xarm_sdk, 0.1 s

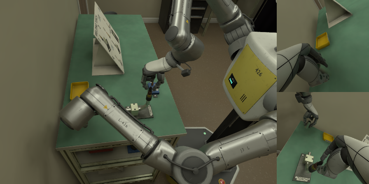R 522 -3 177, 0 1 -100, 98 -19 0, 7, tips 16 34 134, 17 68 135, 7 46 73, -11 44 66. L 799 102 77, 0 0 -100, -42 91 0, 17, tips 16 -33 134, 25 -66 136, 7 -66 135, -11 -47 60. Base. Camera 638 488 688, -9 -67 -74, -100 5 8
right.set_servo_cartesian([522.1, -3.1, 177.2, -180.0, -0.4, 79.0])
right.set_gripper_position(55)
right.move_thumb(15.8, 33.9, 133.8)
right.move_index(16.7, 67.6, 135.4)
right.move_middle(7.1, 46.0, 73.0)
right.move_ring(-10.8, 43.8, 65.9)
left.set_servo_cartesian([799.2, 102.5, 76.6, 180.0, 0.0, -155.3])
left.set_gripper_position(139)
left.move_thumb(15.6, -32.7, 134.2)
left.move_index(25.5, -65.7, 135.8)
left.move_middle(6.7, -66.1, 135.4)
left.move_ring(-10.6, -46.7, 60.3)
base.move(0.0, 0.0, 0.0)

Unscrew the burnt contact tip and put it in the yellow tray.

right.set_servo_cartesian([521.6, -0.6, 177.4, -180.3, 0.1, 52.0])
right.move_thumb(15.2, 33.3, 134.1)
right.move_index(16.6, 67.3, 135.3)
right.move_middle(7.0, 46.8, 75.5)
right.move_ring(-10.9, 43.8, 70.9)
left.set_servo_cartesian([799.1, 104.3, 76.9, 180.0, 0.0, -155.3])
left.set_gripper_position(14)
left.move_thumb(12.6, -48.7, 129.2)
left.move_index(24.4, -55.5, 131.7)
left.move_middle(7.1, -59.7, 132.8)
left.move_ring(-10.6, -46.2, 60.2)
base.move(0.0, 0.1, 0.0)
